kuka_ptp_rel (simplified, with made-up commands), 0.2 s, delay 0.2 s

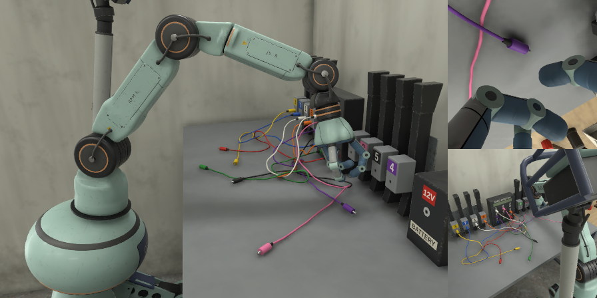R joints 15 23 80 -16 54 58, 559 -213 79, 15 -32 -94, 41 -84 35, 35, tips 0 28 102, 21 12 132, -21 12 133. Torso joints 140. Base. Camera 202 -946 447, 9 94 -33, 99 -12 -6

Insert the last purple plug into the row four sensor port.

PTP_REL {A1 -1.20, A2 0.95, A3 2.77, A4 -4.47, A5 -3.62, A6 6.39}
GRIP(34.7)
